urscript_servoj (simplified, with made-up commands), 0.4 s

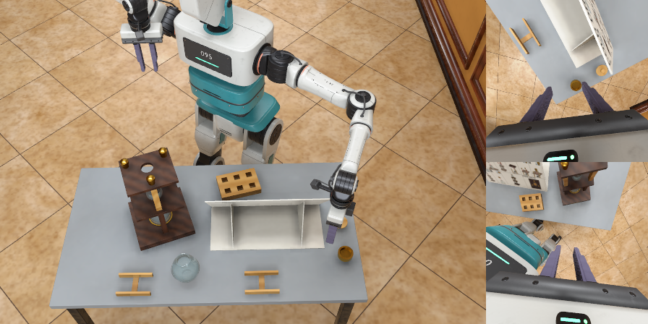R joints 145 39 -99 113 -41 98 40, 290 -140 505, 0 0 -100, 56 -83 0, 32. L joints 97 89 -99 76 -89 87 -90, 364 636 231, 0 -1 -100, -98 -22 0, 76. Torso joints 398. Base. Camera 1207 873 1655, -51 -35 -79, -55 84 -2
right: servoj([2.5314, 0.6808, -1.7281, 1.9755, -0.7105, 1.7060, 0.7000])
right: rq_move(191)
left: servoj([1.6898, 1.5510, -1.7365, 1.3232, -1.5486, 1.5246, -1.5782])
left: rq_move(104)
set_torso([0.398])
set_base([0.000, 0.000, 0.0000])

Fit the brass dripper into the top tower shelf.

right: servoj([2.5312, 0.6800, -1.7285, 1.9749, -0.7111, 1.7063, 0.6997])
left: servoj([1.5379, 1.5738, -1.8309, 1.2115, -1.4626, 1.3005, -1.5112])
set_base([0.000, 0.000, -0.0003])
